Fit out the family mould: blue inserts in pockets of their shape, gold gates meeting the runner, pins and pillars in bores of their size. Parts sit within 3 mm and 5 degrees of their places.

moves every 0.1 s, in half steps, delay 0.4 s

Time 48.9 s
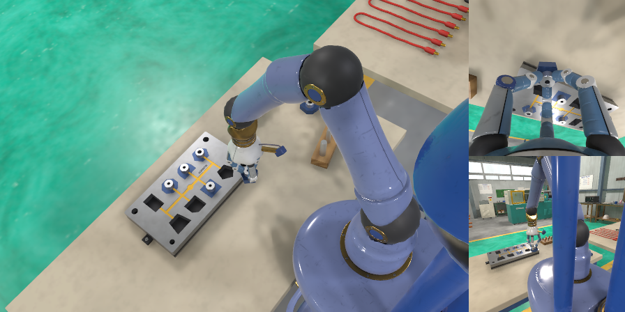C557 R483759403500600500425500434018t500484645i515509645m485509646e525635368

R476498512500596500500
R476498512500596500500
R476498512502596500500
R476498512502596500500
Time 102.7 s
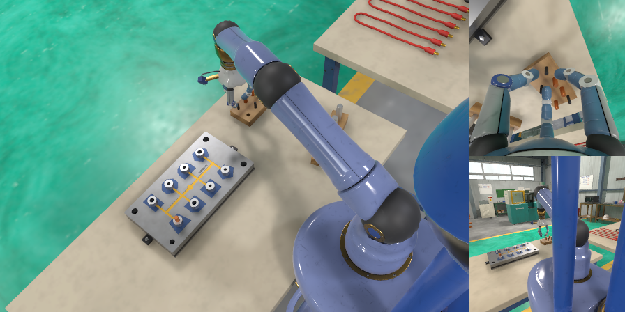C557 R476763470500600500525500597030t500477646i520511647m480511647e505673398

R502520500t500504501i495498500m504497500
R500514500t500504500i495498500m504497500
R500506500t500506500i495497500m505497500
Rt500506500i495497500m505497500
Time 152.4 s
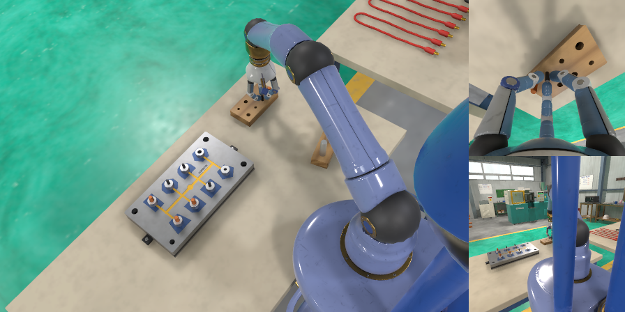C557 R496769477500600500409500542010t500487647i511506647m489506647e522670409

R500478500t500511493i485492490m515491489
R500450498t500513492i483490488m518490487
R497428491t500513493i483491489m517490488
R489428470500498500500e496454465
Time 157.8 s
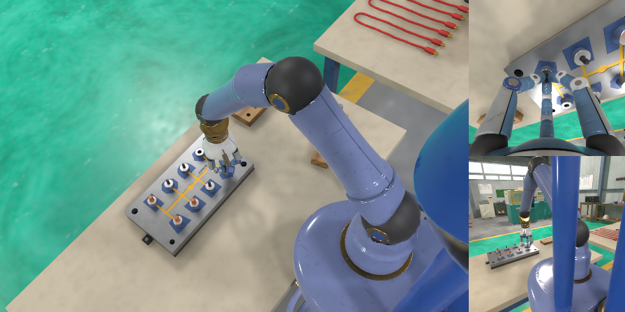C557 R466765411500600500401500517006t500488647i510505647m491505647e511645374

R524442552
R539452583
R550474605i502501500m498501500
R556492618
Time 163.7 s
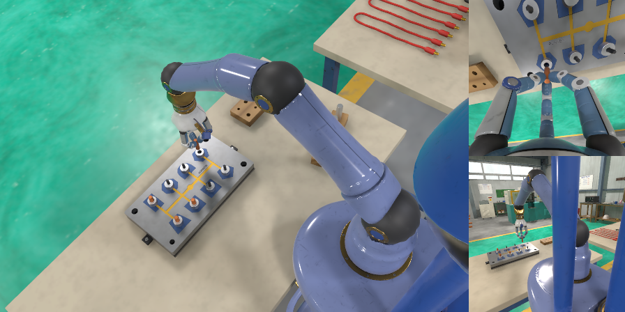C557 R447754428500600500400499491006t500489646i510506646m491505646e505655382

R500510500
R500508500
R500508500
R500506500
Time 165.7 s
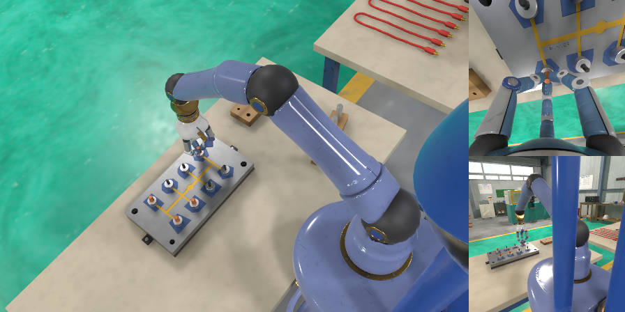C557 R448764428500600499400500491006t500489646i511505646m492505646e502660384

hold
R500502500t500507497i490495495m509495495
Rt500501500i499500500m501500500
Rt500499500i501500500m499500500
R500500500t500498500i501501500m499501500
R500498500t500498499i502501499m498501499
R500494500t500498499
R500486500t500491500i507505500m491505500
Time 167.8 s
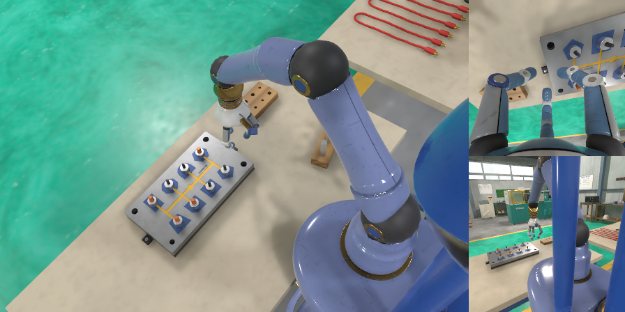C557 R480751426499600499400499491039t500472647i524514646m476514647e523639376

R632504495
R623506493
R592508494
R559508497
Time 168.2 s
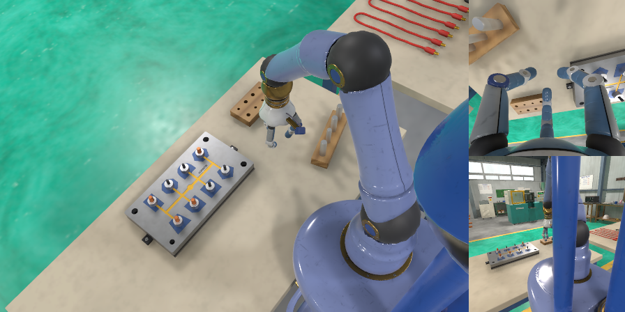C557 R509751424499600500400499491039t500472647i524514646m476514647e537632371

R529506499
R510502500500500498500
hold
hold
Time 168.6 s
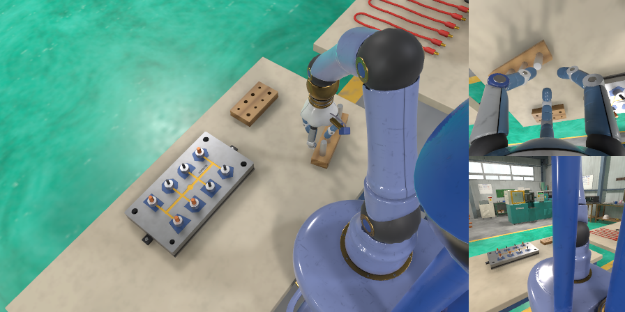C557 R533752422499600500400499491039t500472647i524514646m476514647e546629369

hold
hold
hold
R500514500t500505500i496498500m505497499
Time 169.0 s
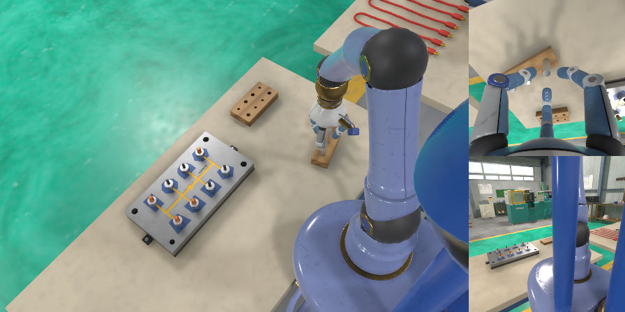C557 R537753422500600500400500491039t500472647i524514646m476514647e547629369

R502530500
R502540502t500505500i496498500m505497500
R502540500t500505500i496498500m504497500
R500532500t500505500i496498500m504498500
R500520500t500505500i496497500m505497500
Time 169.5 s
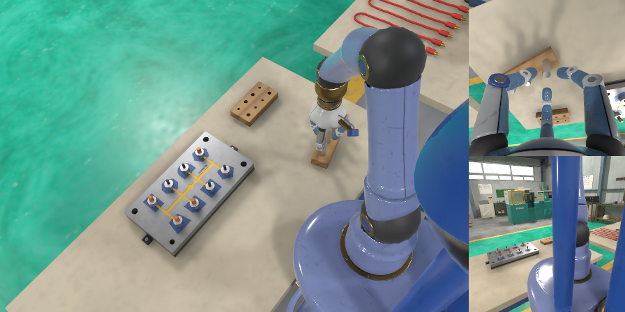C557 R537755422500600500400500491036t500474647i523513646m478513647e547630370

R500510500t500505500i496497500m505497500
Rt500505500i496497500m504497500
Rt500505500i496498500m505497500
Rt500505500i496498500m505497500
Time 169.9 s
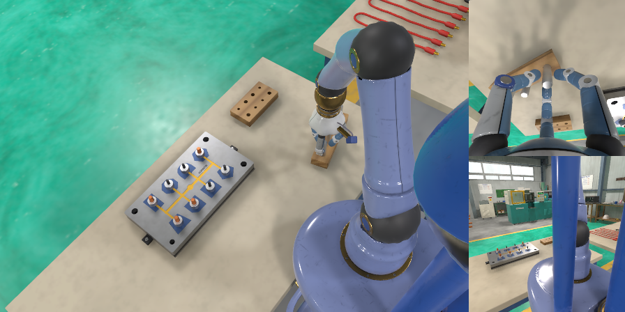C557 R537762422500600500400500491024t500481647i518511647m483510647e545633376

Rt500503498i496498498m505497497
R500498500t500509495i488493493m512493492
R500492500t500515491i481489487m519489486
R500478500t500516491i480489487m520489486
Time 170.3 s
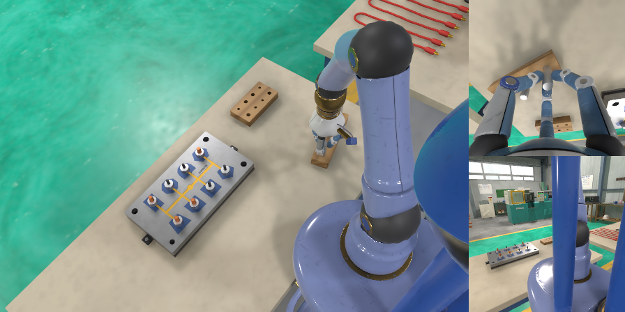C557 R537763422500600500400500491015t500485647i515509647m487507647e545633377

R498448500
R494424497
R471416491500496500500
R442426483500494500500
R407452473500490500500
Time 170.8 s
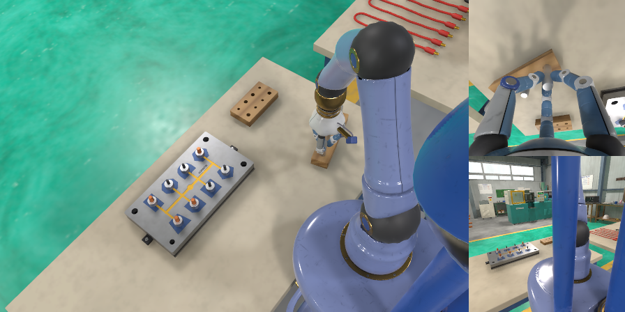C557 R537761422500600500400500491012t500487646i513507646m488506646e545632375

R380478465498486500500
R367494460498484500500
R365500460500484500500
R363500458500484502500
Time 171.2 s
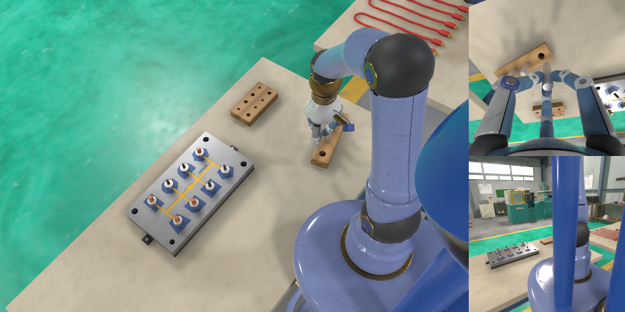C557 R531745420500600501401500489012t500487646i513508646m488507646e548627362

R363500458500484502500
R363500458500484502500
R361500457500484502500
R363500460500486502500
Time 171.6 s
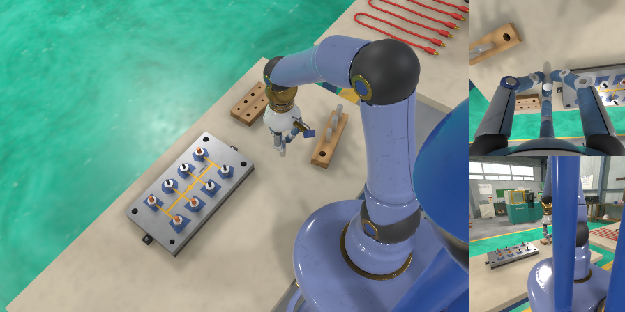C557 R504742413501600500402501479012t500487646i513508646m488507646e541628362

R361500459500484502500
R363500458500484502500
R363500458500484502500
R363502460500484502500
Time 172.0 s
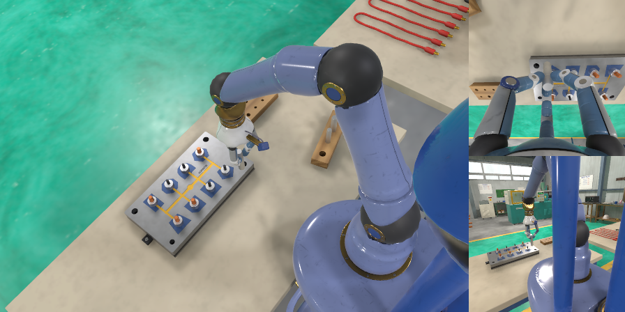C557 R476742404501600501405501468012t500487646i513508646m488506646e529632365

R361502459499484504500
R361504457499486504500
R365510460500486502500
R380524465500486502500
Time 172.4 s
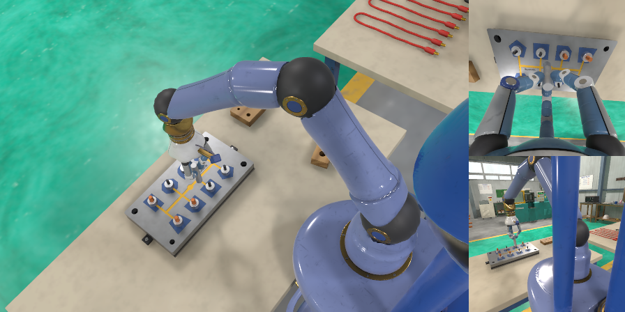C557 R447742396501600500410501457012t500487646i513508646m488506646e512642368

R401536472502488502500
R438540482501492504500
R471538491
R492526499
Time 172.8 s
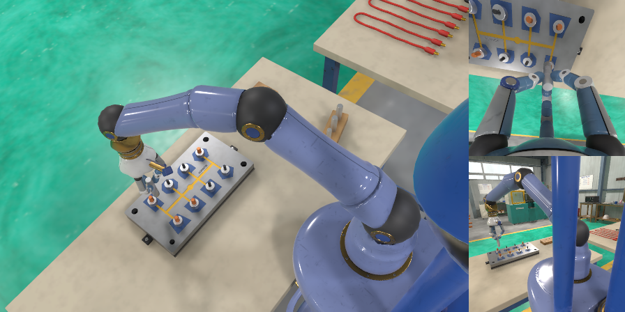C557 R418743388501600500415501448012t500487646i513508646m488507646e493659368

R498514502
hold
hold
hold
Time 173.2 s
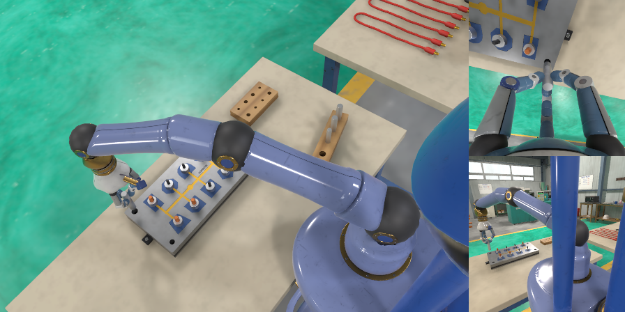C557 R404750383501600500418501443012t500487646i513508646m488506646e482676365

hold
R500500500
hold
hold
hold
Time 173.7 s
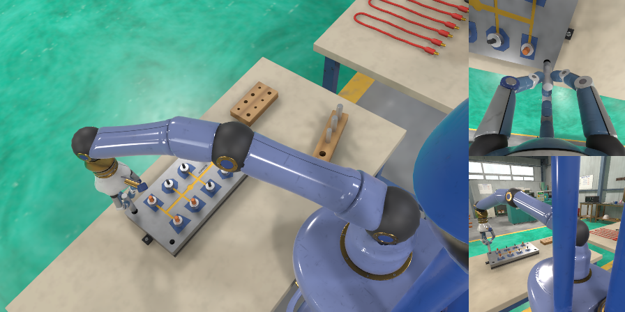C557 R403752384500600500418500443012t500487646i513508646m488506646e482676366

R500504502498500498500
R497508504497500495500
R495512503
R498510502
R500508500
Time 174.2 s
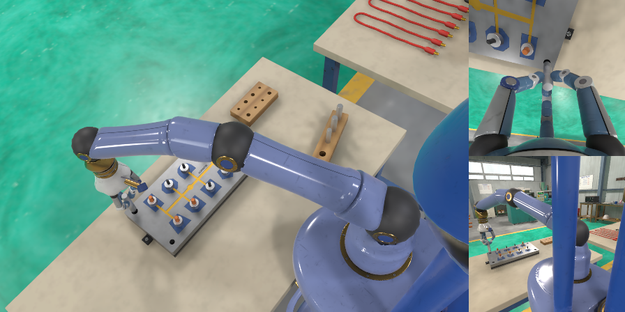C557 R403753384500600500418500443012t500487646i513508646m488506646e482676366

R500506500
R500508500
R500510500
R500514500
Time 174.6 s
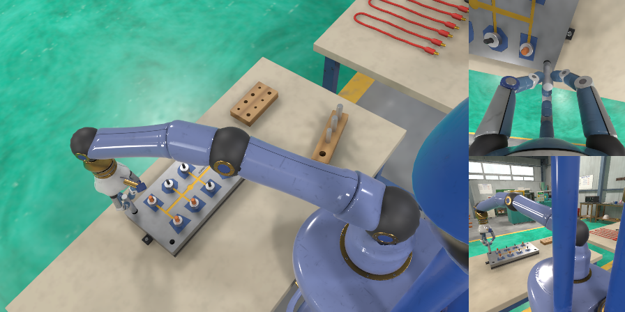C557 R403755384502600499418501443012t500487646i513508646m488506646e480681366

R500522500
R502528500
R502528500
R500518500
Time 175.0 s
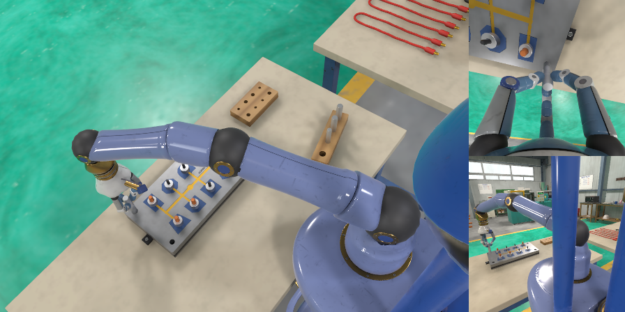C557 R403757384502600499418501443012t500487646i513508646m488506646e480682366

R500508500
hold
hold
hold
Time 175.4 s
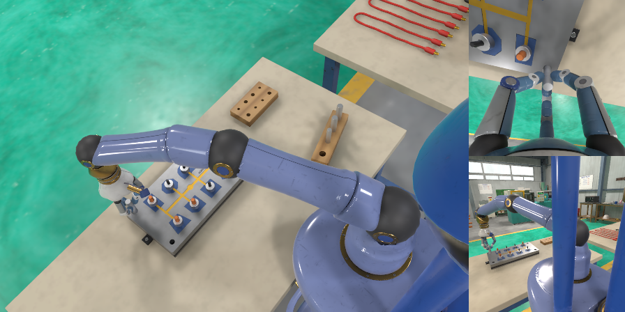C557 R403763384502600499418501443012t500487646i513508646m488506646e479684366

R500504500t500507497i490494495m510495495
Rt500499500i499500500m501500500
Ri501500500m499500500
Rt500499500i501501500m499501500
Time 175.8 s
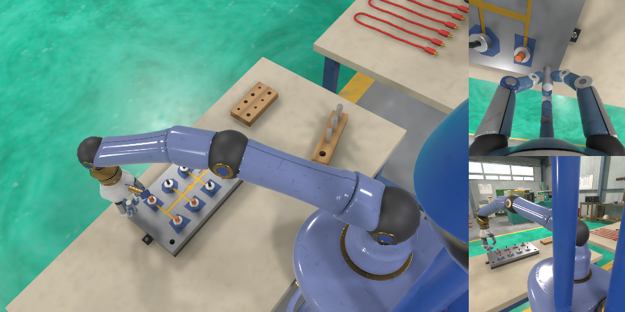C557 R403764384502600499418501443012t500487646i514508646m488507646e479684367

R500500500t500499500i502501500m498501500
R500492500t500498500i502501500m498501500
R500484500t500490500i508505500m492505500
R500474500t500489500i508505500m491506500
R500458500m492505500
R502446500i503502500
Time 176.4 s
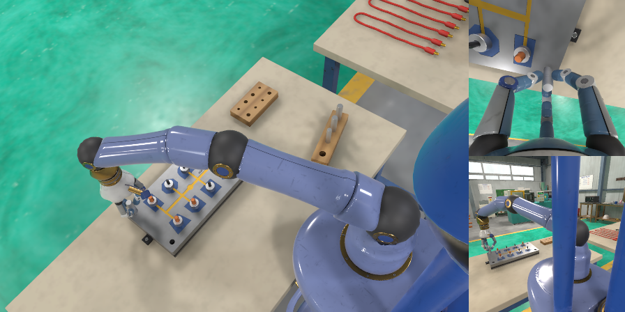C557 R403764384502600499418501443017t500484646i516509646m486508647e479684367

R510458504500502498500t500498500
R522478512500506498500
R556494527500512500500
R588496543500520500500
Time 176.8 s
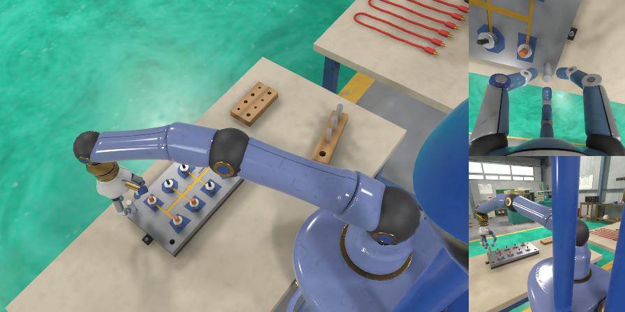C557 R403757384502600499418501443037t500474646i523513646m478513646e480682366

R613496553500526500500
R622498558500528500500e572410516
R628498559500530498500
R626498559500530498500
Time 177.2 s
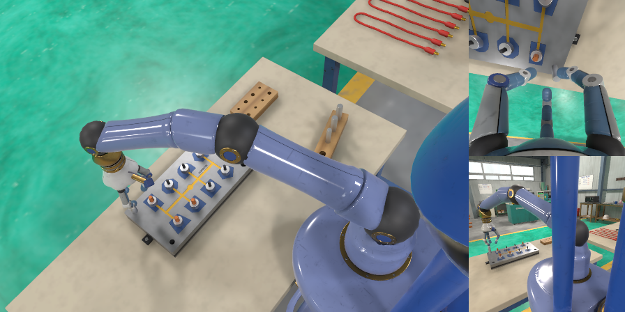C557 R411753388502600499415501448039t500472647i524514646m477514647e484673368

R626500561500530498500
R626500561500530498500
R626498559500530498500
R624498558500530498500
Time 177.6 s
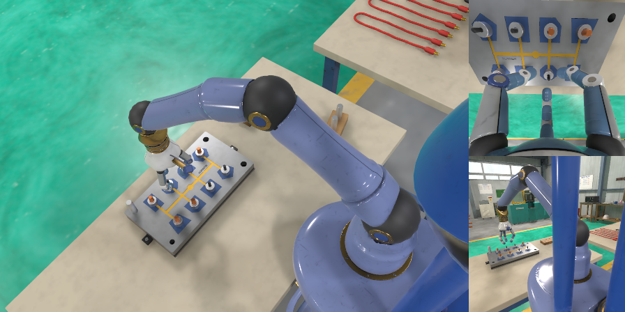C557 R436753400501600499406501467039t500472647i524514646m477514647e500653371

R626500561500530498500
R626500561500530498500
R624500560500528498500
R624500558500528498500
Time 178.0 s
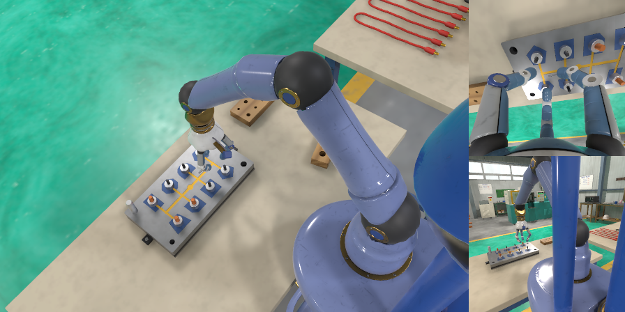C557 R463753412500600500401500488039t500472647i524514646m477514647e515643374

R624500558500530500500
R624498558500530500500
R624500558500530498500
R624500560500528498500
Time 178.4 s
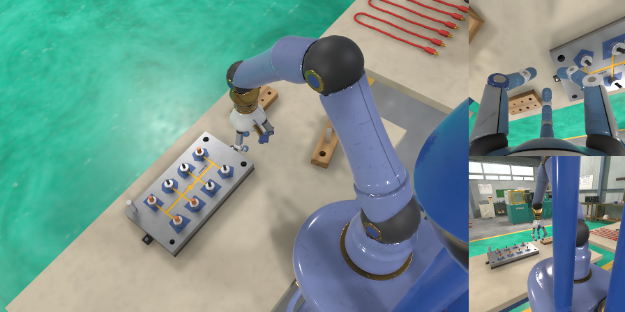C557 R490753424500600500400500510039t500472647i524514646m477514647e527637376

R624500560500528498500
R624500560500530500500
R621504556500530500500
R611506552502526498500
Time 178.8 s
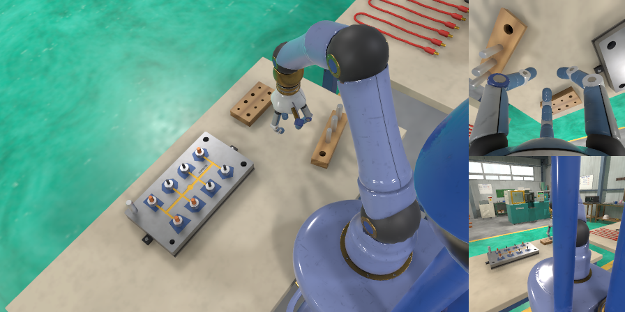C557 R517753436500600500405500531039t500472647i524514646m477514647e536636379

R583508540502520498500
R553508525502512498500
R524506512500506498500
hold
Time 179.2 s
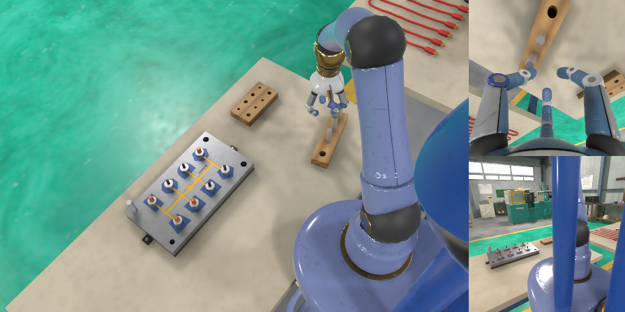C557 R543753449499600499414500551039t500472647i524514646m477514647e545638386

hold
hold
hold
hold
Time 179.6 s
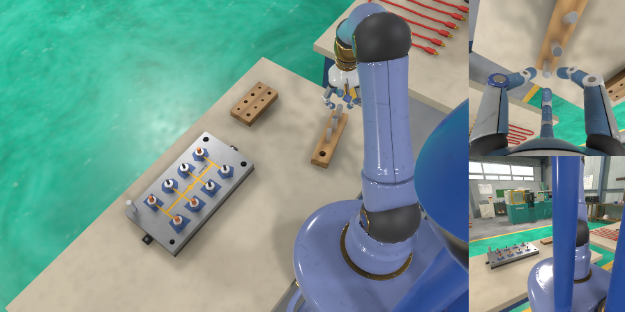C557 R553755453500600500418500557039t500472647i524514646m477514647e549640390

hold
R507496509
R513492522
R520494540
R524498550
R518502537
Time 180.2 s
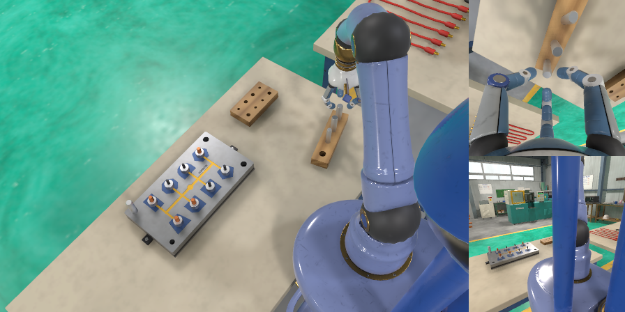C557 R553755453500600500418500557039t500472647i524514646m477514647e548640390

R511504520
R503504507502500500500
R502504502
hold
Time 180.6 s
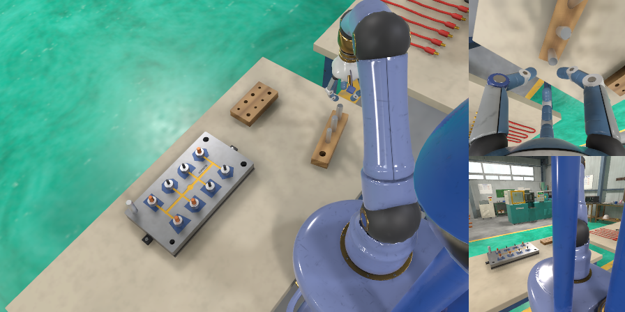C557 R556754461500600499418501557039t500472647i524514646m477514647e550644395

hold
hold
hold
hold
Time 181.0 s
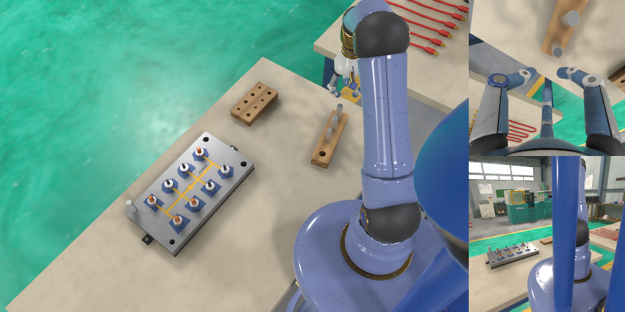C557 R558755463500600500418500557039t500472647i524514646m477514647e551645397

R494494489500498500500
R488488474500494500500
R471488443500486500500
R456494410500478500500
R447496390500474500500
R447500388498472500500
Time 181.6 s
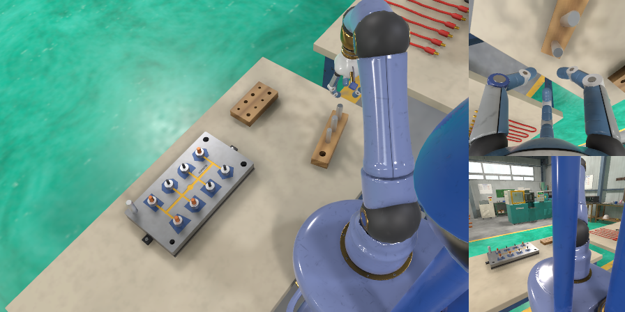C557 R558754463500600500418500557039t500472647i524514646m477514647e550645396

R457506412498478500500
R473510443498486500500
R486508473498494502500
R495506491
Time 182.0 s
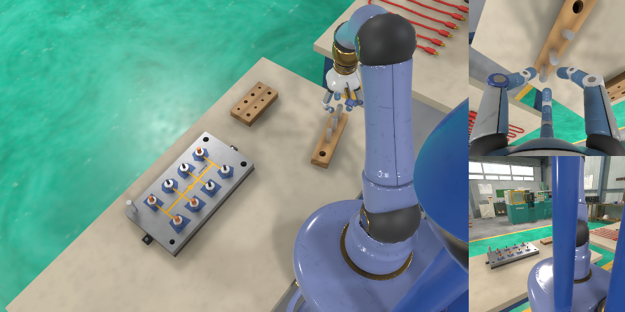C557 R549753446500600501411500545039t500472647i524514646m477514647e549636384

hold
hold
hold
hold
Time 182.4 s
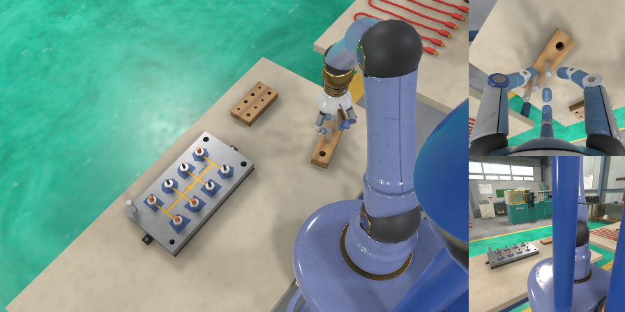C557 R543754433500600501406500535039t500472647i524514646m477514647e548632376

hold
R500512500t500505500i496498500m504498500
R500524500
R500532500t500505500i496498500m504498500
R500532500t500505500i496498500m504497500
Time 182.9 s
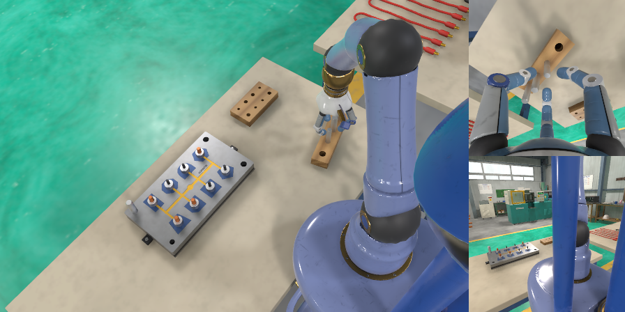C557 R542755432500600500406500535039t500472647i524514646m477514647e548632377

R500526500t500505500i496498500m504497500
R500518500t500505500i496498500m504497500
Rt500505500i496497500m504498500
Rt500505500i496497500m504498500
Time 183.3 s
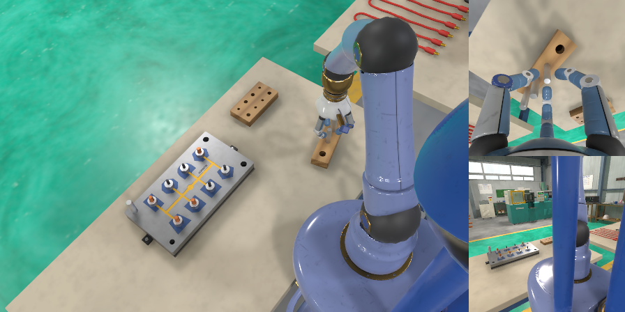C557 R542760432500600500406500534030t500477646i520512646m480512647e547634380

Rt500505500i496497500m505498500
Rt500505500i496498500m505497500
Rt500505500i496498500m505497500
Rt500501500i495498500m500499500
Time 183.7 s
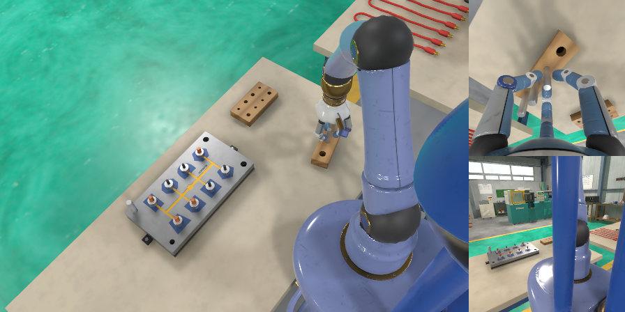C557 R542763432500600500406500534019t500484647i516509647m485509647e547636383

R500490500t500505497i493496496m508495495
R500478500t500511494i486491491m515491490
R500454500t500514492i483490488m519490488
R495440495500498500500t500511494i487492492m515492491
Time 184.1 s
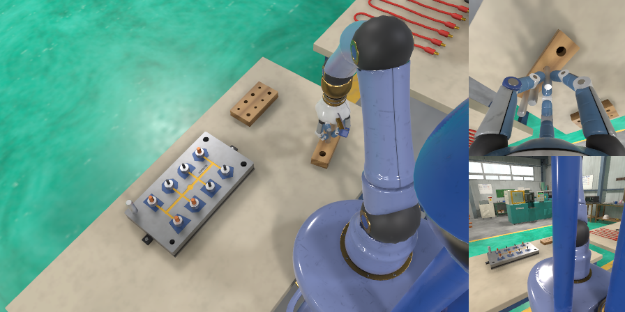C557 R542763432500600500406500534011t500488647i513507647m488507648e547636383

R475450482500490500500t500511494i486492492m516492491
R449472465500480500500t500513493i485491490m518491489
R417488446498470500500t500514492i483490488m519490487
R396496431498462500500t500515492i482489488m520489487
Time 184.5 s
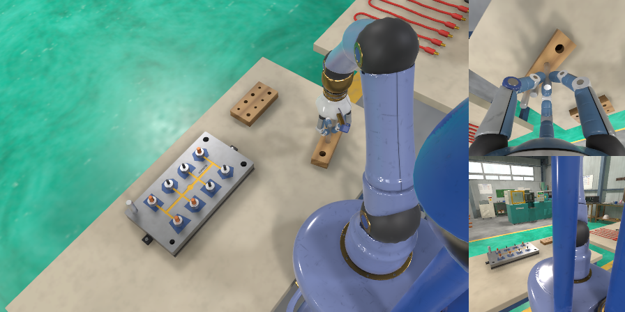C557 R542756432500600500406500534008t500489646i511506646m489506646e547634379

R385498423500458500500
R383498422500456500500
R383500421498456500500
R381500420498456502500
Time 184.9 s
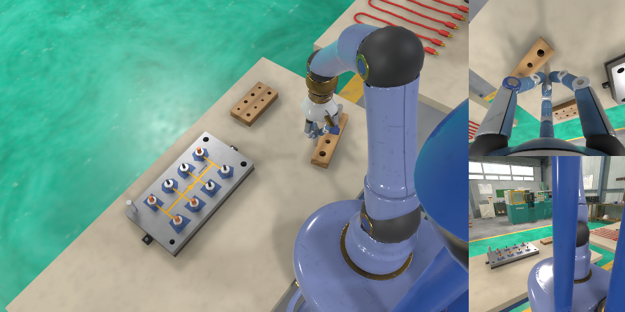C557 R529751424500600500402500518008t500489646i511506646m489506646e546630370

R381500420500458502500
R381500420500458502500
R379500422498456502500
R377500422498456502500
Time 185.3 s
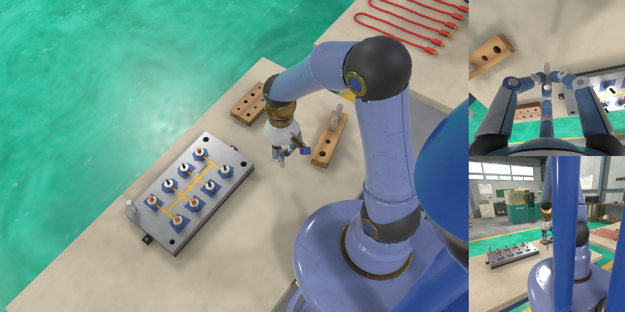C557 R504751407501600500401501486008t500489646i511506646m489506646e541629364

R379500420498456502500
R381500420500456502500
R381500422500456502500
R381502422498458502500
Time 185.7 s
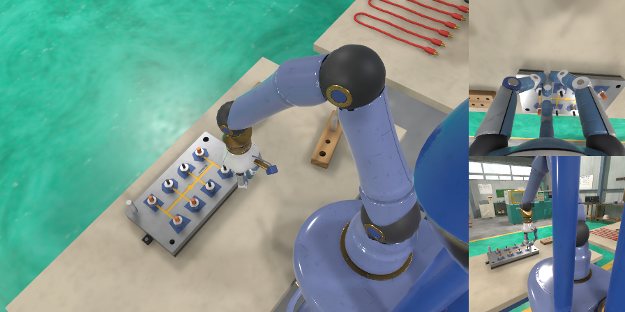C557 R478751391501600500410501456008t500489646i511506646m489506646e531631363

R383504422498458502500
R392506428500460502500
R419506447499470504500
R448508467499482504500
